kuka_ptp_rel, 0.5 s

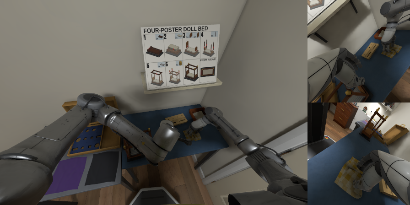R joints 19 41 -22 80 83 -81 -85, 529 -354 16, 0 1 -100, -10 99 1, 35, tips 15 27 133, 26 78 135, 7 78 134, -11 43 68. L joints 71 17 -96 129 27 -101 116, 414 -104 232, 0 0 -100, -98 20 0, 32, tips 15 -27 134, 25 -75 135, 7 -75 135, -11 -43 72. Torso joints 863. Base. Head -4 45. Camera 136 -7 784, 70 -5 -71, -7 -100 0

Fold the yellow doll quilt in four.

R: PTP_REL {A1 0.06, A2 0.08, A3 0.06, A4 -0.17, A5 0.10, A6 -0.09, A7 -0.16}
R: GRIP(26.6)
R: SET_thumb({thumb_x 1.1, thumb_y 3.4, thumb_z 0.5})
R: SET_index({index_x 0.0, index_y -3.1, index_z 0.8})
R: SET_middle({middle_x 0.0, middle_y -3.3, middle_z 0.6})
R: SET_ring({ring_x 0.0, ring_y 1.2, ring_z -4.7})
L: GRIP(32.3)
